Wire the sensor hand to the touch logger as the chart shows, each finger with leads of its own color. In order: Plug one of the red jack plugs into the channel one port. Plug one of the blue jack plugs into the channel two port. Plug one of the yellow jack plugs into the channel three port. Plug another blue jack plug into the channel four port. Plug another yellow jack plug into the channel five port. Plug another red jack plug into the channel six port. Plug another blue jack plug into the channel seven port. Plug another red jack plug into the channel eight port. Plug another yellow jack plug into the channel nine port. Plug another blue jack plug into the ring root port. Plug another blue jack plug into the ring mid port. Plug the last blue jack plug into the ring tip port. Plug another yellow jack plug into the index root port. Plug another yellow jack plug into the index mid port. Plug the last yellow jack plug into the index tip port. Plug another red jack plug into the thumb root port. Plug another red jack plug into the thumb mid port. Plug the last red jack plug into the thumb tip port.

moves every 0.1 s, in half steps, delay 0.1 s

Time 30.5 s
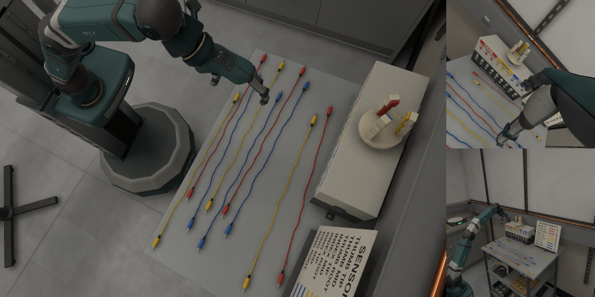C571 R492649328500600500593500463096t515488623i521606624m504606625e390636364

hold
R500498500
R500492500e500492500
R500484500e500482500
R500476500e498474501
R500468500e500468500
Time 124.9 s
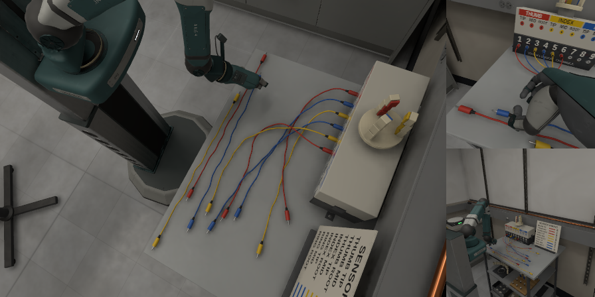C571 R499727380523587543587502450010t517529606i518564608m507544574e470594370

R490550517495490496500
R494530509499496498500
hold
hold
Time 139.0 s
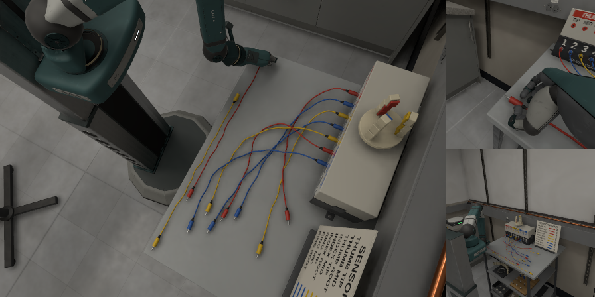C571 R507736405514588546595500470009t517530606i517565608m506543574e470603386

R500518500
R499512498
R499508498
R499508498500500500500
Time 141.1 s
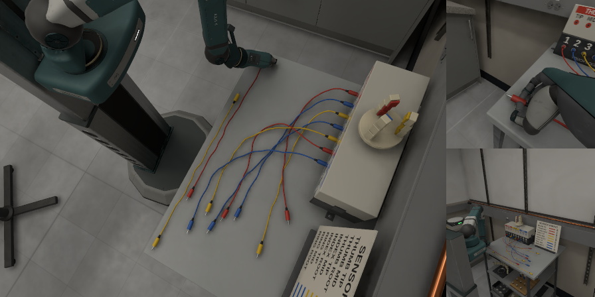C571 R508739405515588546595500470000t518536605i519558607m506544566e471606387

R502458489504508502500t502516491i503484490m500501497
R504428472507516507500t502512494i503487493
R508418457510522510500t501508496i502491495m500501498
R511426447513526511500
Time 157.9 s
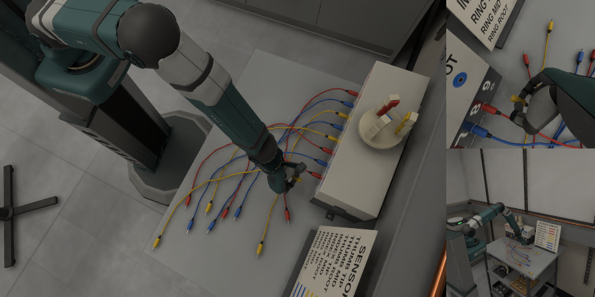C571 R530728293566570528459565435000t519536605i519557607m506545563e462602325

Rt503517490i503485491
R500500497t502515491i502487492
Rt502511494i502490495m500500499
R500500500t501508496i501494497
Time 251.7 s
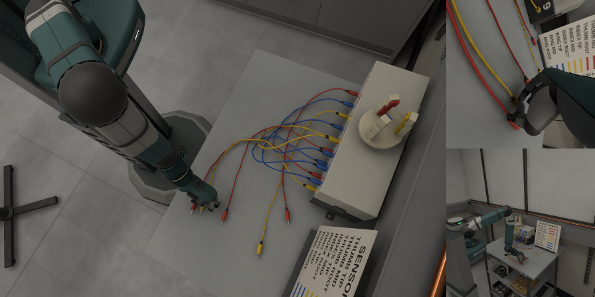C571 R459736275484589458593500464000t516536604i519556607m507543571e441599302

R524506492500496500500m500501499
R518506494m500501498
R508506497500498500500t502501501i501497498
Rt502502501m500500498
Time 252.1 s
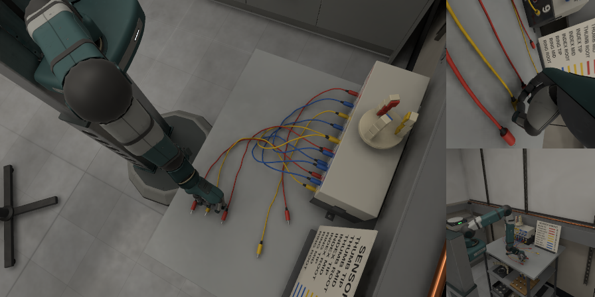C571 R463736274485589457594500466000t516538603i519554606m507544569e442599303

R500500500t502500504i499503501m500500502
R500490500t502492505i498511502m500501504
R499482498t502489505i498512501
R498476497t502489504i499508501m499500502
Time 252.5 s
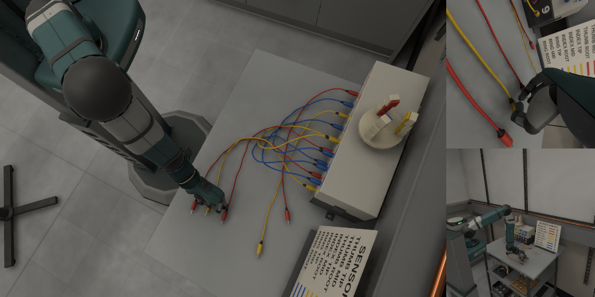C571 R463734274485589457594500466007t518532607i518562608m507545572e442597304

R496474495t500496500i500502500m499499501
R496480495500502500500t499500498m500499501
R498488497t499502498
Rm500500501
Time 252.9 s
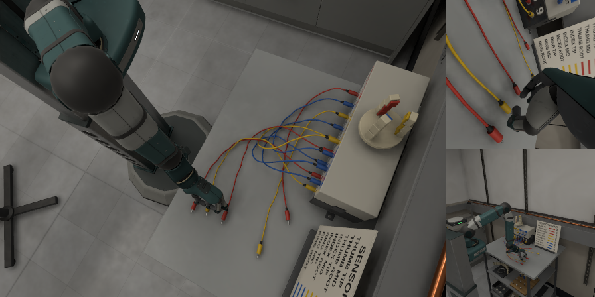C571 R462730273485589457594500465011t518529607i518565608m506544573e440593304

hold
Rm500500501
hold
R495508504498498501500
R487518507
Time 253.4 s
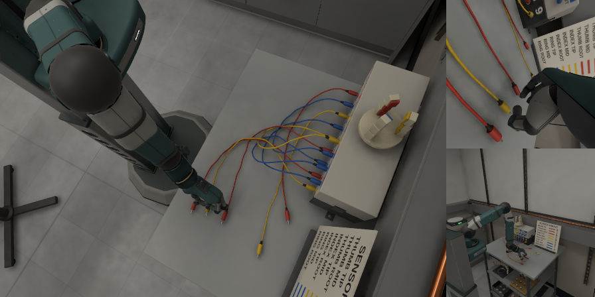C571 R462730273485589457594500465010t518529607i518565608m506544574e440594304

R487526507498500501500
R492528503
R496528501
R500524500
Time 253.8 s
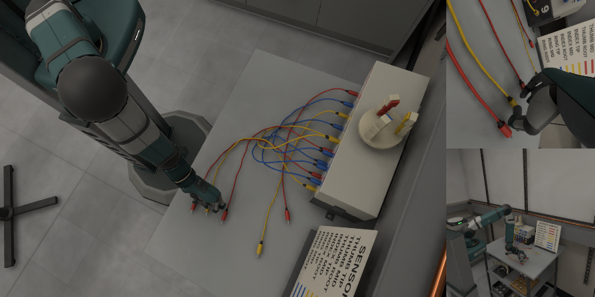C571 R460735274484589456594500466010t518529607i518565608m506544574e441598302

R500518500
R500518500t501505500i501495500
Ri500495500
Ri500495500
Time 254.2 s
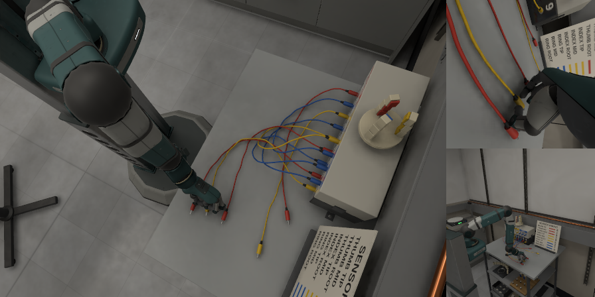C571 R459737274483588456594501466008t515531606i518564608m506544574e441601301

Ri500496501
Rt501500499i500498500
Rt502508495i502492495m500500497
Rt502516491i503486491
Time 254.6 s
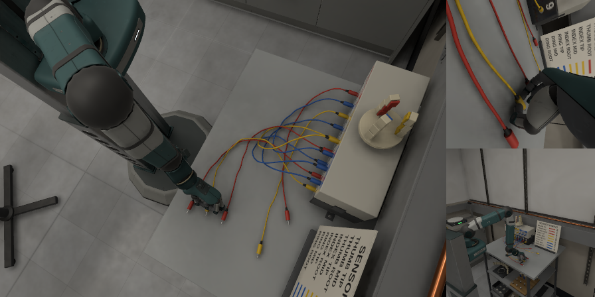C571 R460738274484589456594500466003t517534606i518559607m506544574e442602301

Rt502517490i503484490m500500497
Rt502519490i503482490m500500497
Rm500500497
Rm500500497
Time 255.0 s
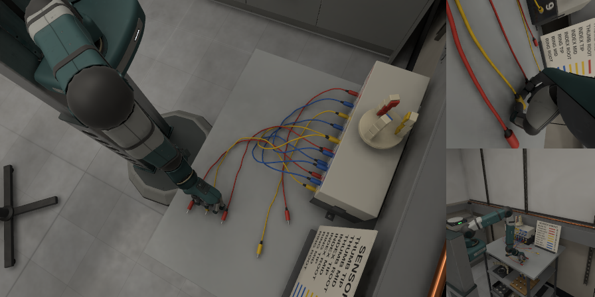C571 R460738274485589456594499466001t518535605i519558607m506544570e442602301

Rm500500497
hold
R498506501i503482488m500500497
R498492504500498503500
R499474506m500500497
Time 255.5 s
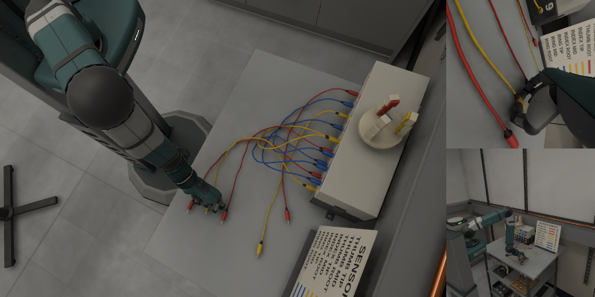C571 R460738274484589456594500466001t518535606i519558607m506544566e442601302

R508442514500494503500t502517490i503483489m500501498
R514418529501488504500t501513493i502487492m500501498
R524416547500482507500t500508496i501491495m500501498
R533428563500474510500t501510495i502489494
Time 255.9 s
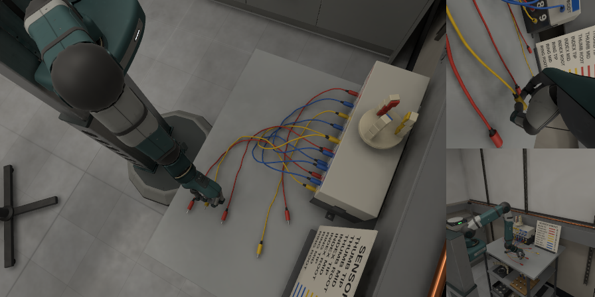C571 R462725279485588455596502472000t518536606i519557607m506545563e441585310

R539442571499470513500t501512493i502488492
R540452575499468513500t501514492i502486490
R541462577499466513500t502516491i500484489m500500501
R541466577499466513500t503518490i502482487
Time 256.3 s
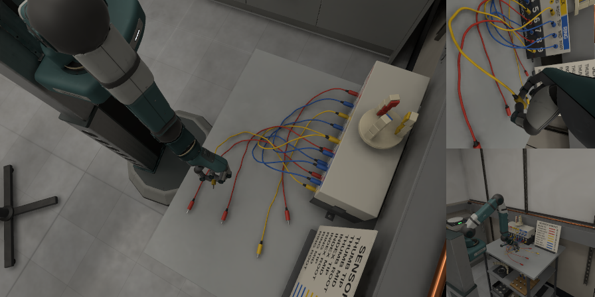C571 R470712294488586451599511494000t517536605i520557608m506545562e442573324

R541470574499466513500
R539472571498466511500
R539474568498468511500t504517490
R541476567498468511500
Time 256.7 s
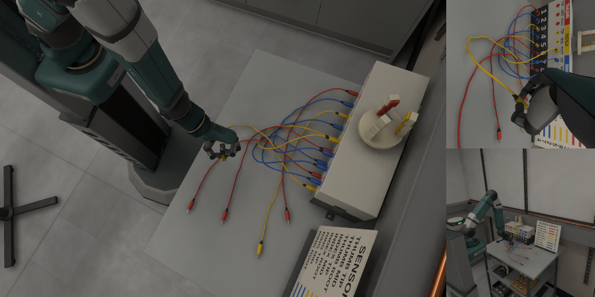C571 R477707307492585447597519516000t517536605i519557608m506545563e443568333

R544478564497466512500
R545480561497466512500
R547482558497468512500
R550484555495468514500
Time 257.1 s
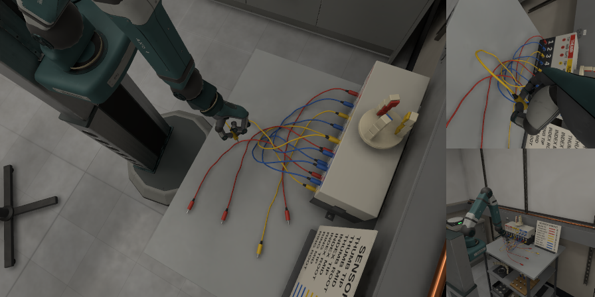C571 R487701321499582443586529541000t517536605i519557607m506545563e443562346

R555486549495466514500
R560490545495468514500
R565492539495468514500
R573494533495468516500
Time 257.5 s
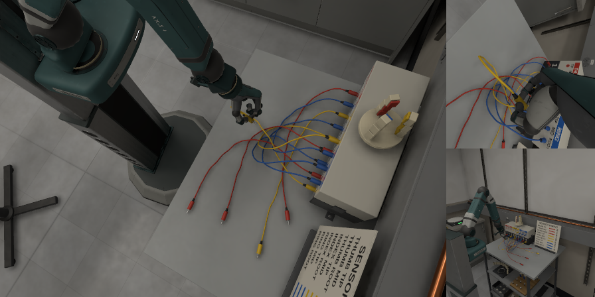C571 R499698331505580440570540559000t518536605i519557607m506545563e445563352

R585500522495470516500
R594506513493472515500
R600508502495476514500
R600512492497480512500
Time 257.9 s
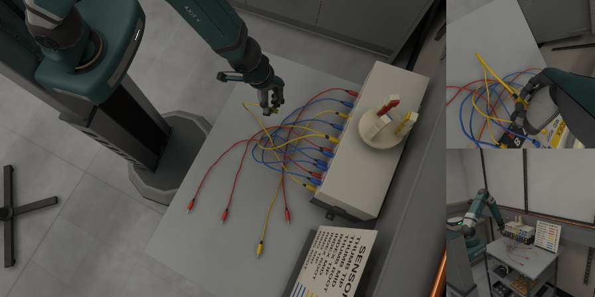C571 R518699335509578438550550571000t518536605i519557607m506545563e454571354

R598516481497486510500
R594518473497490507500
R590518467
R580518467498498501500
